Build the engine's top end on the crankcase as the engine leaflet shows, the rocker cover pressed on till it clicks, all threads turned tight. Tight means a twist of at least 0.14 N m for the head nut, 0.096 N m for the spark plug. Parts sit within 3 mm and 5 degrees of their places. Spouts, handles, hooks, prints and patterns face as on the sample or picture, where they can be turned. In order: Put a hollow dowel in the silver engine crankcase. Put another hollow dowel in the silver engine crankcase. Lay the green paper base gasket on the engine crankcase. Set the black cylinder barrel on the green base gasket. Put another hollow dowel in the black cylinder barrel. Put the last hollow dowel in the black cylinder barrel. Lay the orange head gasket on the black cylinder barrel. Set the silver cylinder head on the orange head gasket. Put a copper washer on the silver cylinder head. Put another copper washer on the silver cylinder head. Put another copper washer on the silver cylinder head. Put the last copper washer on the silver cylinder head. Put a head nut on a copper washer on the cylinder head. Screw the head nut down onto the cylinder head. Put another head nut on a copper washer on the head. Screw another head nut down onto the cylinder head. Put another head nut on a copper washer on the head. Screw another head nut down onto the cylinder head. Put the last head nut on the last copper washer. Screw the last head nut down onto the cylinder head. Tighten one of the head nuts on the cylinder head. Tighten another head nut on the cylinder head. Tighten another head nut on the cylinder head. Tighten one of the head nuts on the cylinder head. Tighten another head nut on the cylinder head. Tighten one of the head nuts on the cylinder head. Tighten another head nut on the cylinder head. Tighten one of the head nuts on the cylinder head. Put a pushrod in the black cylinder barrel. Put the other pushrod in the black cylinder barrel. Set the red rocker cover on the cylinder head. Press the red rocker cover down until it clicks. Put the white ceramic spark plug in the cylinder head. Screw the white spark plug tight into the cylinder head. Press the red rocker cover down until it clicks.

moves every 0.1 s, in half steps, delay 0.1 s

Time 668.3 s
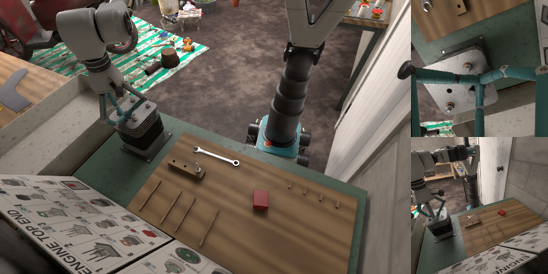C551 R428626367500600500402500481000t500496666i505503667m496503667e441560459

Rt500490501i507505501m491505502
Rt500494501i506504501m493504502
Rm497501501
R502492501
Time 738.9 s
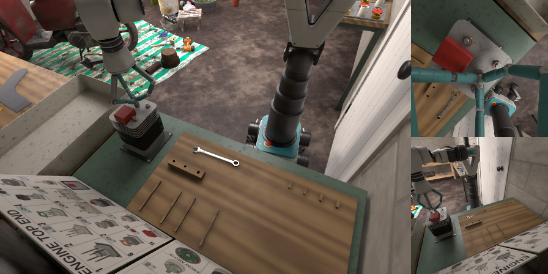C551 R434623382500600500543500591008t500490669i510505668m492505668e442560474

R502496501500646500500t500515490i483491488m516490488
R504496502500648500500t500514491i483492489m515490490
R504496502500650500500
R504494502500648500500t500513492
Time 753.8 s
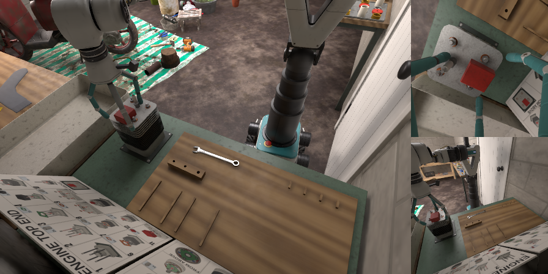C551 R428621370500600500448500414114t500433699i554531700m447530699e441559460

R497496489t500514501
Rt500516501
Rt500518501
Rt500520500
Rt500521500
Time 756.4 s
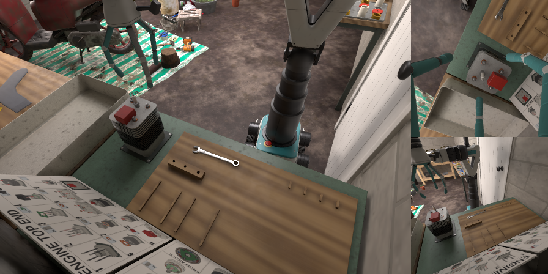C551 R446594385500600500449500414110t500439700i553531700m447530699e441554470

hold
hold
hold
hold
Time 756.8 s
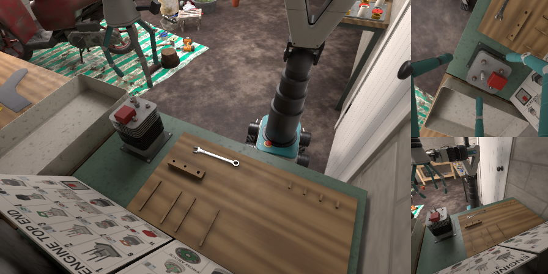C551 R446594385500600500449500414110t500439700i553531700m447530699e441554470

done
